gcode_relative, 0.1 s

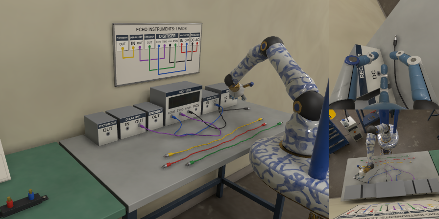R 627 -397 964, 27 -79 -56, -19 52 -83, 31, tips 0 -24 146, 20 12 147, -20 12 146. Base. Camera -330 1025 1435, 72 -61 -33, -64 -77 2

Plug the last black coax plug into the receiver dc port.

G91 G1 X-1.0 Y-8.1 Z-7.3 A0.0 B0.0 C-3.9 S32.0
